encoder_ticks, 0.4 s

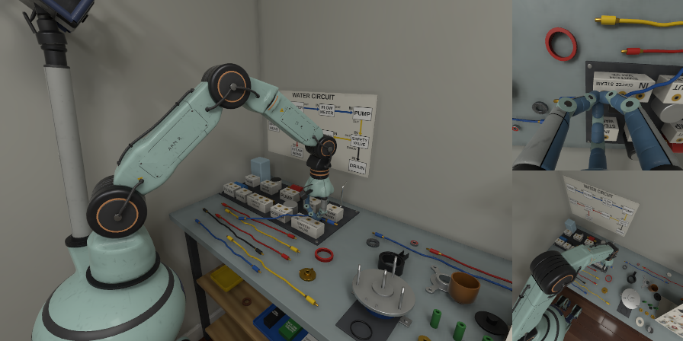R joints 17 37 86 3 49 -83, 523 -170 91, -1 0 -100, 45 89 -1, 0, tips 0 -3 147, 4 6 147, -11 7 145. Torso joints 274. Base. Camera -147 -632 590, 61 70 -38, 74 -67 -5
2246,2469,3030,2079,2611,1109,0,0,-3,147,4,6,147,-11,7,145,274,0,0,2048

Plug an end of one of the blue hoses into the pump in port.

2259,2503,3015,2080,2589,1096,21,0,15,135,-18,-10,128,8,-5,131,274,0,0,2048
